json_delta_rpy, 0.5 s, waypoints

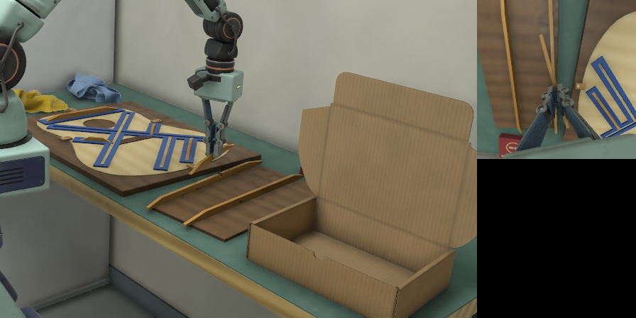R 539 -10 90, 0 -1 -100, -48 88 -1, 6. Base. Camera -408 -1232 633, 60 72 -34, 78 -62 8

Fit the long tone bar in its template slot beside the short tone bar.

{"arm": {"position": {"x": -4.1, "y": 155.5, "z": -4.0}, "rotation": {"roll": -0.1, "pitch": -0.4, "yaw": 18.1}, "grip": 0.00}}
